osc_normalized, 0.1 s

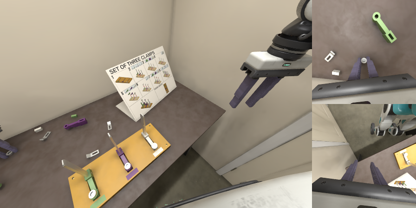R 339 -370 1068, 0 0 -100, 15 99 0, 50. L 468 580 842, 0 0 -100, -66 75 0, 21. Base. Camera 149 -18 1335, 68 -15 -72, -22 -97 0

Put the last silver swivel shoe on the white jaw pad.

[0.000, 0.000, 0.000, 0.000, 0.000, 0.000, 0.22, 0.000, -0.009, 0.024, 0.000, 0.000, 0.000, 1.00, 0.000, 0.000, 0.000]
